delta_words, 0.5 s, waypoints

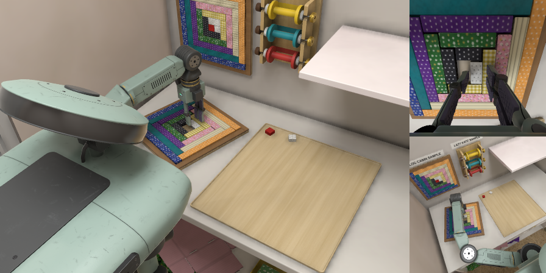R -93 892 1207, 0 100 0, 79 0 61, 35. Base. Camera 939, -4 63 78, 100 6 0

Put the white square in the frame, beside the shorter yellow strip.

R right 189 up 21 near 53 cw 24 B500500500
